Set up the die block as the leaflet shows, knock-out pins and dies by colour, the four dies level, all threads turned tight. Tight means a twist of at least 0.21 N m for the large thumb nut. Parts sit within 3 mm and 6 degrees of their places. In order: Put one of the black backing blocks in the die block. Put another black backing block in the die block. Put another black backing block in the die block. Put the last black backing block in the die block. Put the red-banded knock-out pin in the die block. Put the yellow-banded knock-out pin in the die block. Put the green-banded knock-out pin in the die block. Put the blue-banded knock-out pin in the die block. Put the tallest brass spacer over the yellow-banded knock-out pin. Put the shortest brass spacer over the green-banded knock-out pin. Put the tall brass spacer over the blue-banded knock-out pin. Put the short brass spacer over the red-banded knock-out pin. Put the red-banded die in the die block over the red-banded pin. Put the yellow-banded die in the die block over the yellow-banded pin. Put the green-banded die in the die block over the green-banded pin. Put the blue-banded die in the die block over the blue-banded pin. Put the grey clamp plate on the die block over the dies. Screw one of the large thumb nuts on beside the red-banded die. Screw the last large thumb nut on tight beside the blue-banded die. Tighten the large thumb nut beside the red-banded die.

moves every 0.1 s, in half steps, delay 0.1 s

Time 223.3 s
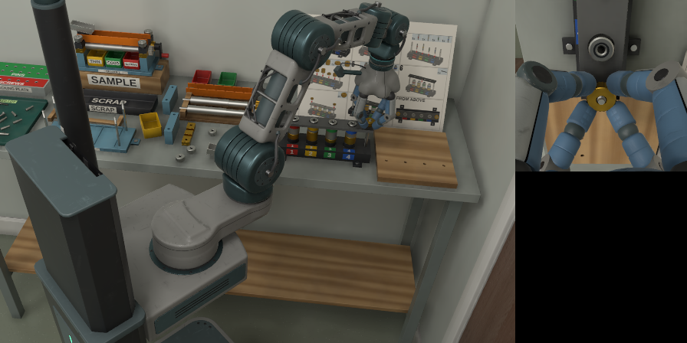C540 R580710550500600500588500547022t500480657i520500657m500521657r480500657e527631504

R502498498500614500500
R502498498500614500500
R500496498500614500500
R500496498500614500500
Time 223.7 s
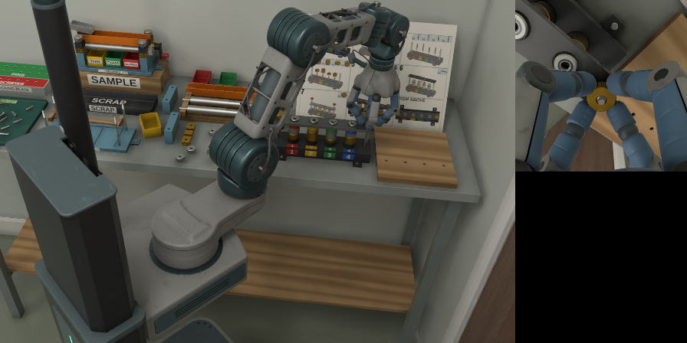C540 R580710550500600500593500464022t500480657i520500657m500521657r480500657e525631506

R500498498500614500500
R500498498498614500500
R500496498498614500500
R500496498500614500500t500509496i486500493m500486493r515500492
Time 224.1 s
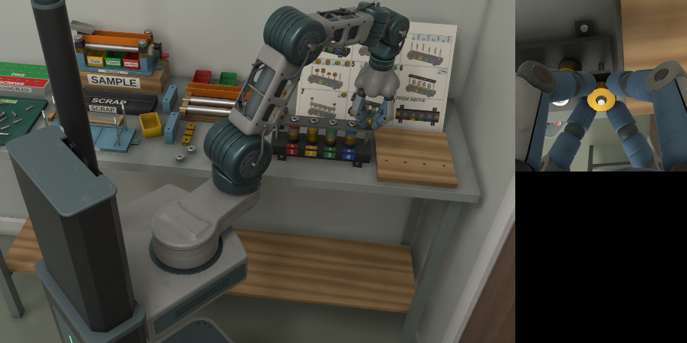C540 R580710550500600500534500406022t500480657i520500657m500521657r480500657e523632509

R500498498500614498500t500503499i495500498m500495498r505500498
R500498498500606498500t500499500i501500500m500501500r499500500
R500498498500566500500t500497500i503500500m500503500r497500500
R500498498500524500500t500497500i504500500m500503500r497500500
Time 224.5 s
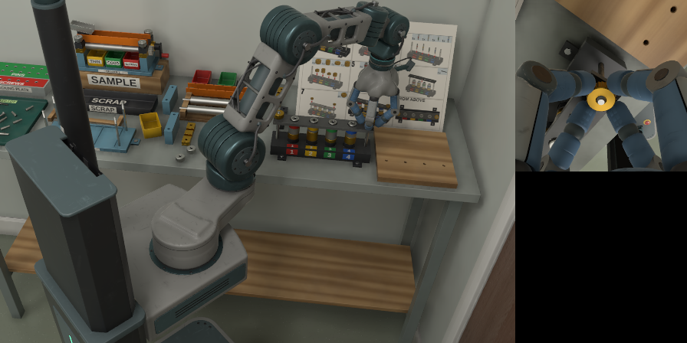C540 R580710550500600500458500409025t500478657i522500657m500522657r478500658e522632510

hold
Ri502500500m500501500
hold
Rt500499500m500501500r499500500
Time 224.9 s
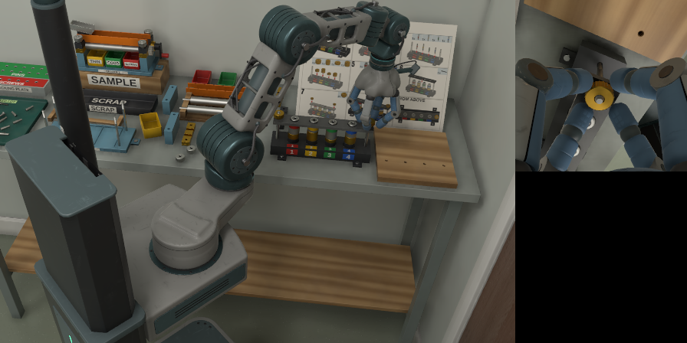C540 R580710550500600500454500411029t500476657i525500657m500524657r475500658e521632510

R498502502i501500500
Rt500498500
Rm500501500
hold
hold
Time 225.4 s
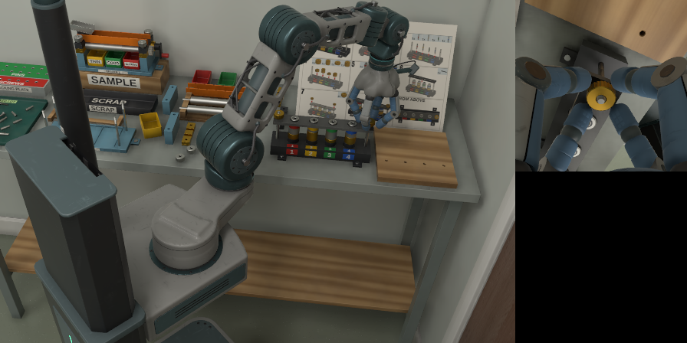C540 R580710550500600500454500411033t500474657i526500657m500525657r475500658e521632510

R500500500500454500500
R500500500500406500500
R500500498500388500500
R500500500500386500500
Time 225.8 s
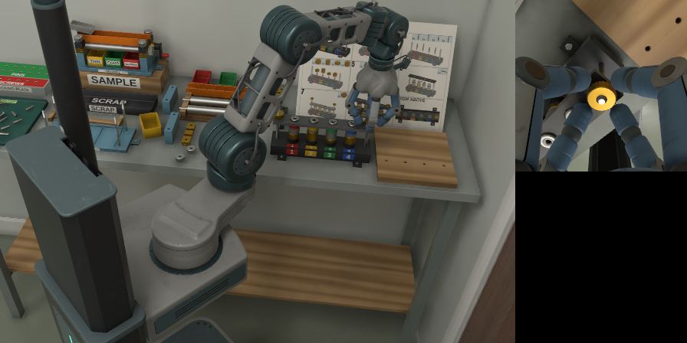C540 R580710550500600500507500400033t500474657i526500657m500526657r475500658e522631509

R500500500500386500500
R500500500500386502500
R500498500500386502500e515498483
R500498500500386500500
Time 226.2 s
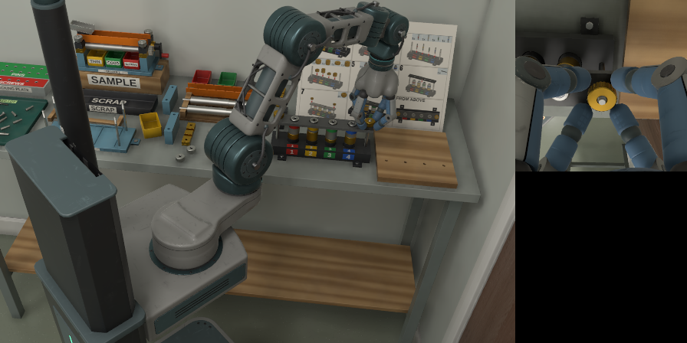C540 R580710550500600500580500440033t500474657i526500657m500526657r475500658e525631506

R502500498500386500500
R500500500500386500500
R500500500500386500500
R500500498500388502500
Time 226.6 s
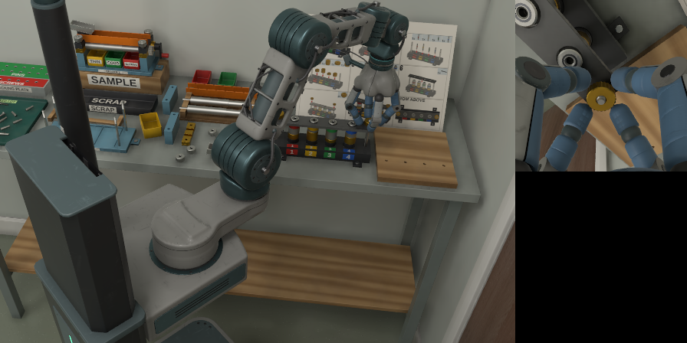C540 R580710550501600500598500521033t500474657i526500657m500526657r475500658e526631504

R500500500500388502500
R500500500500386500500
R500500500500386500500
R500500500500386500500
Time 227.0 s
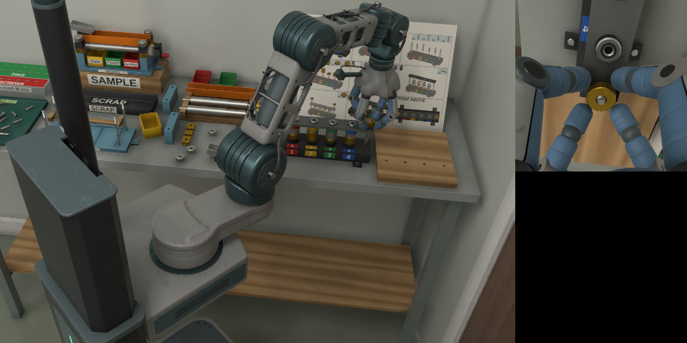C540 R580710550500600500549500587033t500474657i526500657m500526657r475500658e529631502

R500500500500386500500
R500500500500386500500
R500500500500388500500
R500500500500388500500
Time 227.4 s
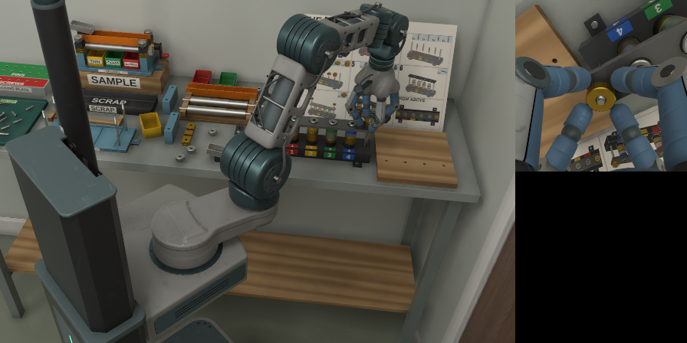C540 R580710550500600500466500594033t500474657i526500657m500526657r475500658e530631500

R500500500500386500500
R500500500500386500500
R500500500500386500500
R500500500500386500500t500505500i496500500m500496500r506500500
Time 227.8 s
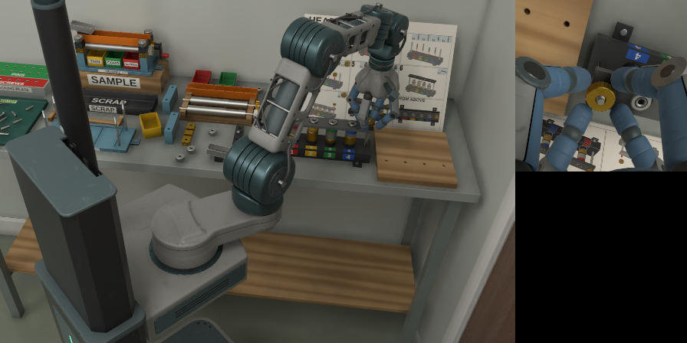C540 R580710550500600500407500537033t500474657i526500657m500526657r475500658e532632498

R500498500500386500500
R500498500500394500500t500505500i496500500m500496500
R500500498500434500500t500505500i496500500m500496500
Rt500501500i499500500m500499500r503500499
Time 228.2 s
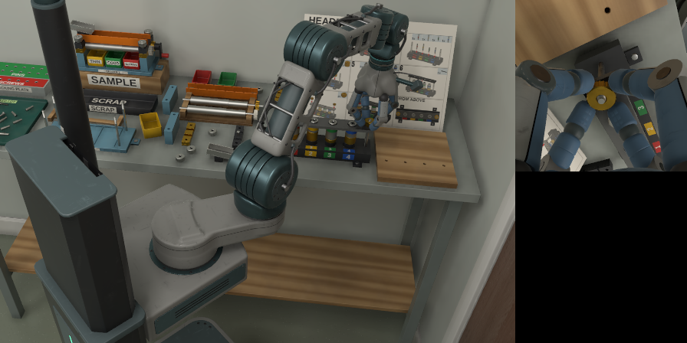C540 R580710550500600500406500467025t500478658i522500658m500522657r478500658e533633497

Rt500508496i488500495m500488495r515500493
R500502500500500500500t500516491i477500487m500476487r527500485
Rt500522487i469500480m500469480r534500478
Rt500518490i473500484m500473484r530500482
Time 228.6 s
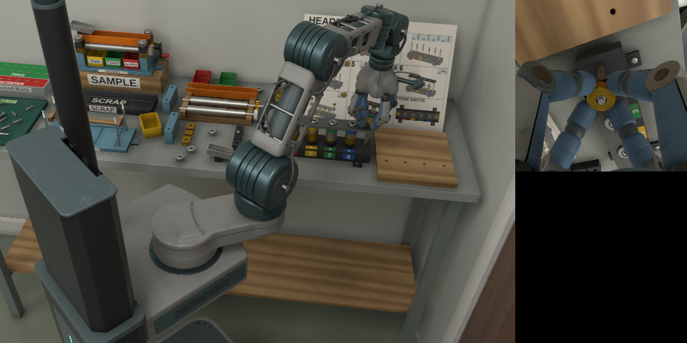C540 R580710550500600500406500466021t500480657i520500657m500520657r480500658e533633497

R498498500500508500500t500513493i479500489m500479489r524500487
R498498500500548500500
R500500500500590500500
R500500500500610500500t500515493i478500488m500478488r525500486
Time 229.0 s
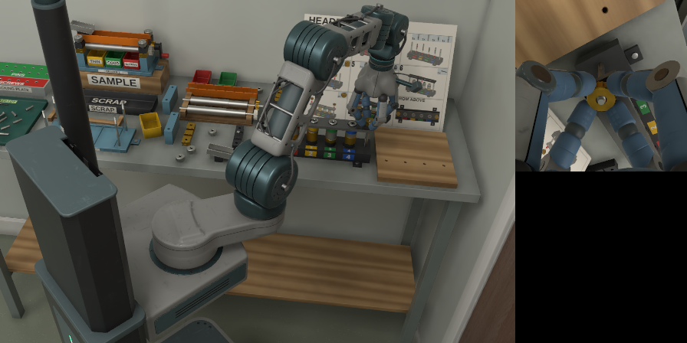C540 R580710550500600500400500500022t500480657i520500657m500520657r480500657e533633497

R500500500500614500500t500517491i475500485m500475485r528500483
R500500500500614500500t500519490i472500483m500472483r531500481
R500498500500614500500t500520489i471500481m500471481r532500479
R500498500500614500500
